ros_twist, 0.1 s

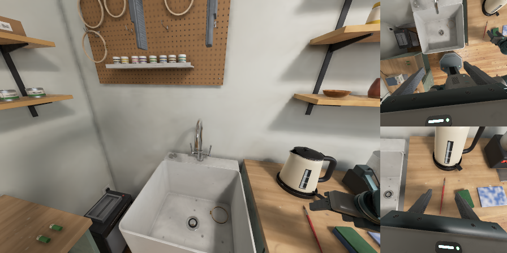R 536 -384 1021, 55 -11 -83, -20 -98 0, 75. L 427 115 1521, 0 0 -100, 0 -100 0, 128. Head 13 22. Camera 145 18 1458, 90 20 -38, 22 -98 0

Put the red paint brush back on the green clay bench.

finished: true
